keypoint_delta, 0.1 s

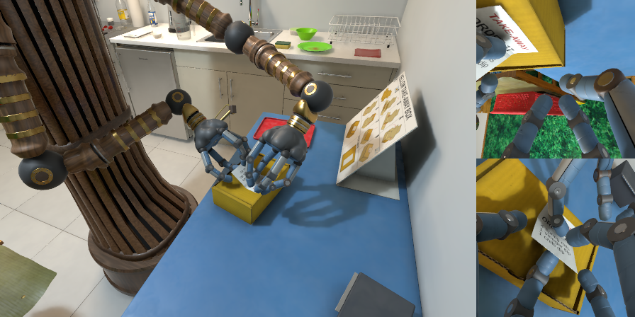R -14 520 617, 67 56 -50, -60 1 -80, 95, tips 0 -58 179, 31 0 175, 0 57 179, -8 0 175. L 39 498 511, -56 71 -44, 83 52 -23, 20, tips 0 20 179, 83 -3 178, 0 -19 179, -19 0 179. Base. Camera 1408, -2 62 78, 100 3 0

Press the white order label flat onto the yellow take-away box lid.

R498500501497500497502499504t500500500i500500500m500500500r502500499 L500503502506502496498499499t500500500i512510499m500499500r500500500 B500500500
